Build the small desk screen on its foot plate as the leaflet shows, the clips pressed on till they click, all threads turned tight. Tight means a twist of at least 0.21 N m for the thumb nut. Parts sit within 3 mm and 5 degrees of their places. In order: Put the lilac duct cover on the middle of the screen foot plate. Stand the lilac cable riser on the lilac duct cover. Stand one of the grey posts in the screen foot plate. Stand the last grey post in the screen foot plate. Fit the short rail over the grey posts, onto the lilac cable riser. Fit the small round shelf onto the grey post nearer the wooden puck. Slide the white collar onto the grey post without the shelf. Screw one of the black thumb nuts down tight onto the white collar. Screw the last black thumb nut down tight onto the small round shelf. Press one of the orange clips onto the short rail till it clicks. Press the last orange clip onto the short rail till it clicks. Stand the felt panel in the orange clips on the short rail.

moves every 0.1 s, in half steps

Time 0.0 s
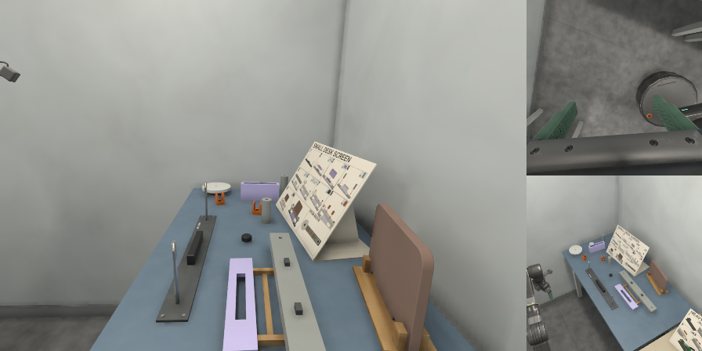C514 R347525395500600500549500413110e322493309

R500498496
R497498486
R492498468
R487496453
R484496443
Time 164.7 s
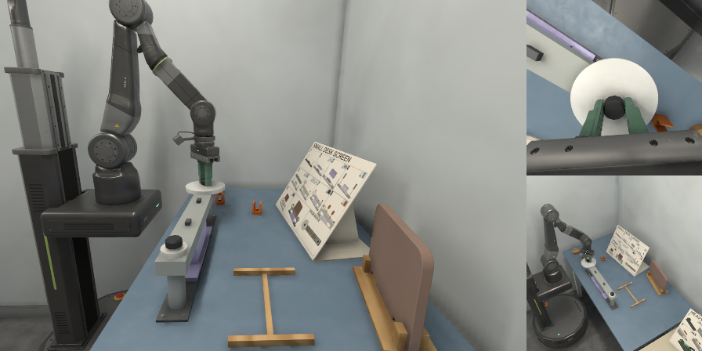C514 R454565471500600500442500581029e399433482

R498500501500568500500
hold
hold
hold
hold
hold
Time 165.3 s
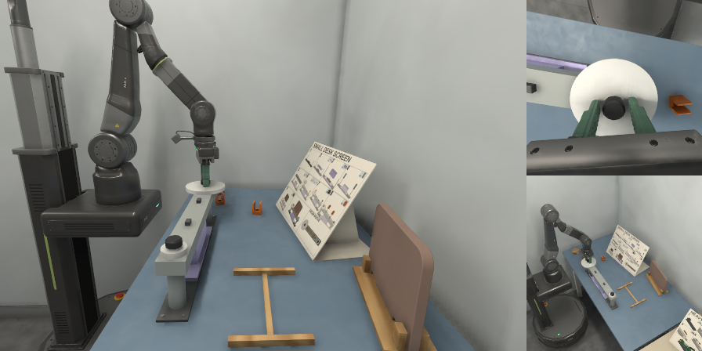C514 R454565471500600500468500595041e399433482

hold
R500500500500454500500
R500500500500408500500
R498498501500390500500
R498498501500388500500
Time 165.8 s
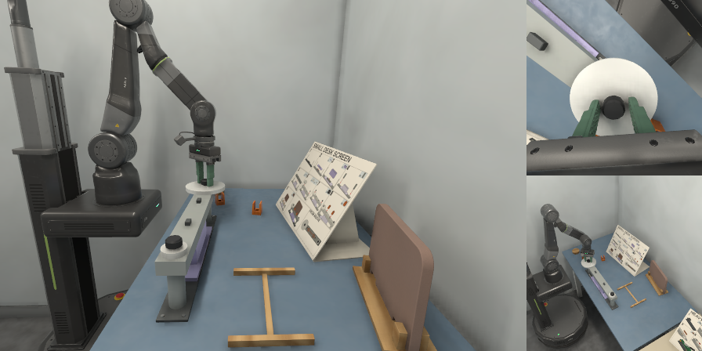C514 R454565471500600500424500565041e399433482

R500500500500388500500
R499500498500388500500
R499500498501388502500
R498500501501388502500
R500500500500386500500
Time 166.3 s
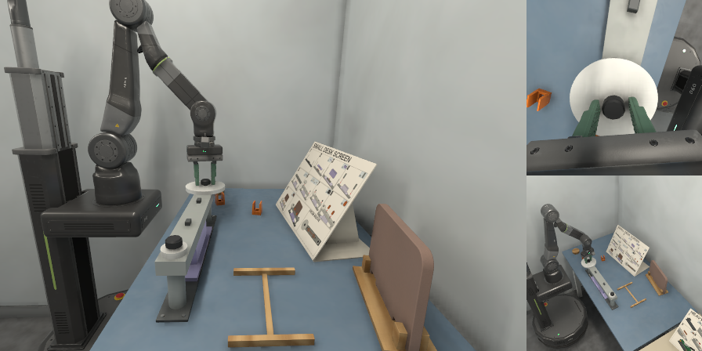C514 R454565471499600500409499458041e400433482

R500498500502386499500
R498498501500388500500
R498500501500388500500
R500500500500388500500
R500500500500388500500
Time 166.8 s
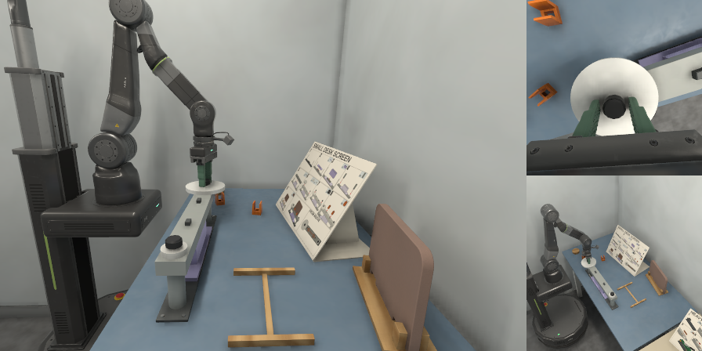C514 R454565471500600500480500402041e399433482

R500500500500388500500
R498500501500388500500
R497498499500388500500
R499498498500388500500
R500500500500388500500
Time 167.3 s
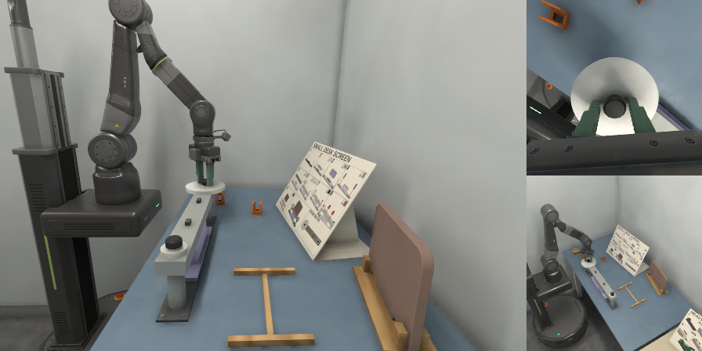C514 R454565471500600500575500433041e399433482

R500500500500386500500
R498500501500386500500
R500498500500388500500
R500500500500388500500
R500500500500388500500
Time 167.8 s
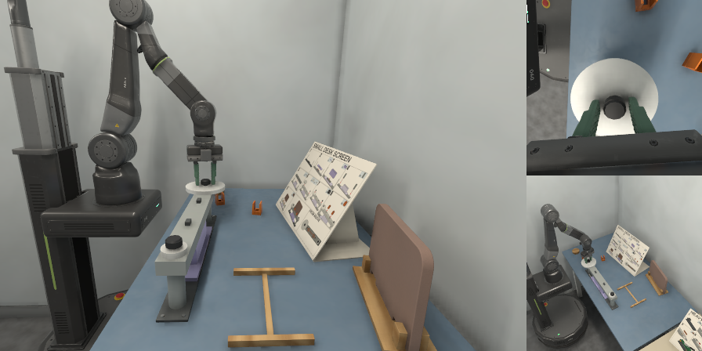C514 R454565471500600500591500541041e400433482

R498500501500388500500
R498498501500388500500
R500498500500388500500
R500500500502396499485
R499500498502434499500
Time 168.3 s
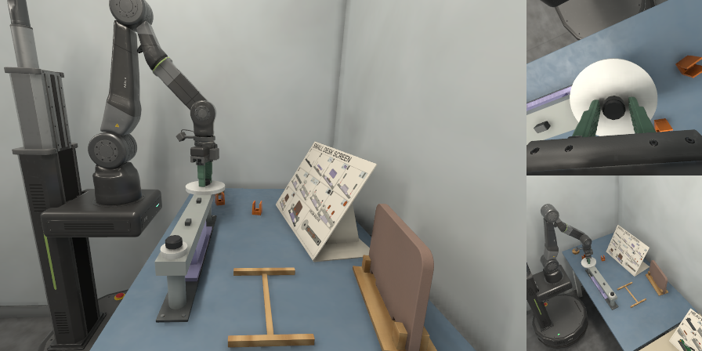C514 R454565471500600500517500599041e399433482

R497500499500476500500
hold
R500500500500500500500
hold
hold
R500500500500500500494
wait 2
R500500500500546500500
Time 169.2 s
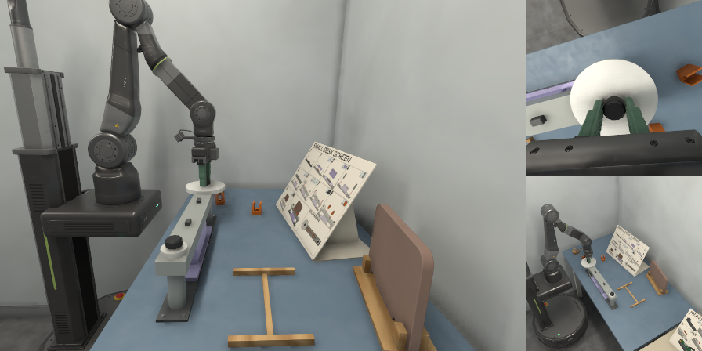C514 R454565471500600500512500599031e399433482

R500500500500592500500
R500500500500610500500
R500500500500612500500
R499500498500614500500
R499500498500614500500
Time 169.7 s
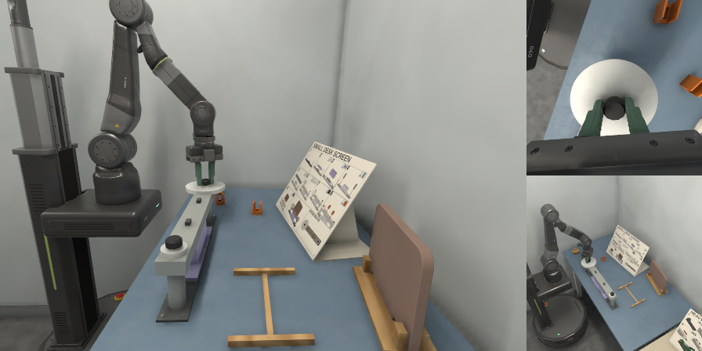C514 R454565471500600500588500547031e399433482

R499500498500612500500
R499500498500612500500
R497500499498612501500
R496500497498612501500
R496500497500612500500
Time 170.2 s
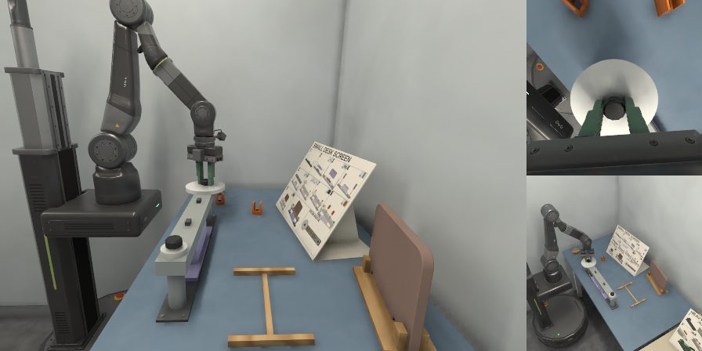C514 R454565471500600500585500448031e400433482

R496500497500614500500
R495500498500614500500
R495500498500612500500
R496500500500612500500
R496500500501612502500
